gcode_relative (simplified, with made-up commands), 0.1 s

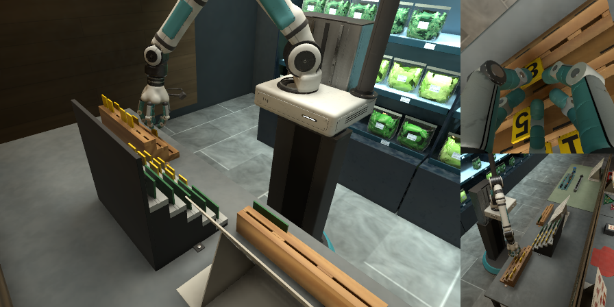R 444 -355 99, 16 0 -99, 99 0 16, 31, tips 0 -23 146, 22 -8 146, 14 19 147, -14 19 147, -23 -7 147. Base. Camera 925 573 627, -58 -61 -55, -74 68 3

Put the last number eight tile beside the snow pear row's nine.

G91 G1 X-0.4 Y-1.6 Z-1.2 A0.0 B0.0 C0.0 S31.3
